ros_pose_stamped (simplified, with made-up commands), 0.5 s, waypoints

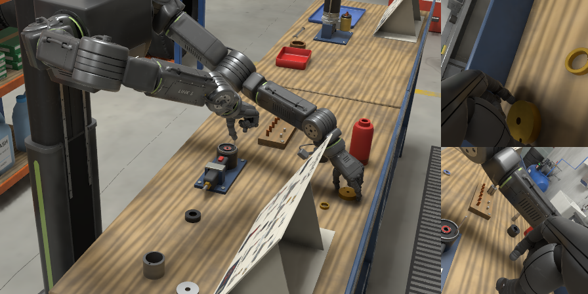R 469 17 193, -1 17 -99, 22 96 16, 15, tips 13 20 104, 13 59 105, 5 36 62, -8 34 55, -18 33 50. L 720 182 13, 9 25 -96, -94 34 0, 40, tips 13 -3 105, 13 -75 106, 5 -36 62, -8 -34 56, -18 -33 50. Base. Camera 1070 -1224 920, -41 77 -49, 87 48 4
right_pose: {position: {x: 0.4691, y: 0.0175, z: 0.1927}, orientation: {x: -0.109, y: -0.990, z: -0.085, w: 0.017}}
right_gripper: {position: 0.0147}
right_thumb: {thumb_x: 0.0127, thumb_y: 0.0204, thumb_z: 0.1041}
right_index: {index_x: 0.0128, index_y: 0.0588, index_z: 0.1049}
right_middle: {middle_x: 0.0055, middle_y: 0.0364, middle_z: 0.0622}
right_ring: {ring_x: -0.0080, ring_y: 0.0336, ring_z: 0.0552}
right_little: {little_x: -0.0177, little_y: 0.0329, little_z: 0.0504}
left_pose: {position: {x: 0.7199, y: 0.1819, z: 0.0129}, orientation: {x: -0.569, y: 0.811, z: 0.077, w: 0.109}}
left_gripper: {position: 0.0404}
left_thumb: {thumb_x: 0.0126, thumb_y: -0.0030, thumb_z: 0.1047}
left_index: {index_x: 0.0127, index_y: -0.0754, index_z: 0.1058}
left_middle: {middle_x: 0.0048, middle_y: -0.0365, middle_z: 0.0620}
left_ring: {ring_x: -0.0084, ring_y: -0.0341, ring_z: 0.0558}
left_little: {little_x: -0.0181, little_y: -0.0328, little_z: 0.0504}
base: {forward: 0.0000, left: 0.0000, turn_left: 0.000}

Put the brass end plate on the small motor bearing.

right_gripper: {position: 0.0149}
right_thumb: {thumb_x: 0.0128, thumb_y: 0.0206, thumb_z: 0.1042}
right_index: {index_x: 0.0127, index_y: 0.0587, index_z: 0.1048}
right_middle: {middle_x: 0.0055, middle_y: 0.0365, middle_z: 0.0624}
right_ring: {ring_x: -0.0080, ring_y: 0.0341, ring_z: 0.0543}
right_little: {little_x: -0.0175, little_y: 0.0330, little_z: 0.0500}
left_pose: {position: {x: 0.7185, y: 0.1829, z: 0.0136}, orientation: {x: -0.569, y: 0.811, z: 0.077, w: 0.110}}
left_gripper: {position: 0.0374}
left_thumb: {thumb_x: 0.0126, thumb_y: -0.0060, thumb_z: 0.1047}
left_index: {index_x: 0.0127, index_y: -0.0734, index_z: 0.1058}
left_middle: {middle_x: 0.0048, middle_y: -0.0364, middle_z: 0.0621}
left_ring: {ring_x: -0.0084, ring_y: -0.0342, ring_z: 0.0558}
left_little: {little_x: -0.0179, little_y: -0.0328, little_z: 0.0504}
base: {forward: 0.0001, left: 0.0001, turn_left: 0.000}
